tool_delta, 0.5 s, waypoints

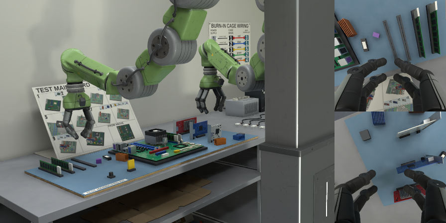R 177 278 1698, 0 100 0, -87 0 -48, 56, tips 19 -36 146, 18 36 147, -18 36 147, -18 -36 147. L -323 293 1372, 1 100 0, -90 1 -43, 14, tips 19 15 147, 18 -15 146, -18 -15 147, -18 15 147. Base. Camera 1258, -1 16 99, 100 4 0

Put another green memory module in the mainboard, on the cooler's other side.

R500500500500500500501t500500500i500500500m500500500r500500500 L508600521499500467499t500499500i500501500m500500500r500500500 B500500500
